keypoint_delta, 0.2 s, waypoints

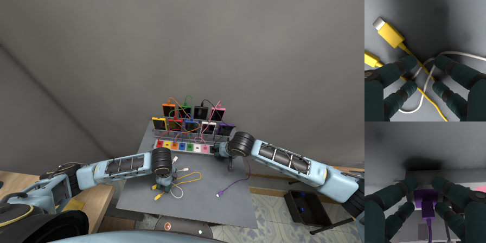R 207 576 297, 0 94 34, -99 -4 13, 15, tips 19 -16 131, 19 15 131, -19 20 132, -19 -22 133. L -68 604 170, 0 100 0, 32 0 95, 20, tips 19 18 131, 19 -18 131, -19 -18 131, -19 18 131. Base. Camera 624, 0 75 67, 100 0 0

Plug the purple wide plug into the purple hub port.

R495487500511498503502500503t500500500i500501500m500500500r500500500 L500500500498501495501501504t500500500m500501500r500500500 B500500500
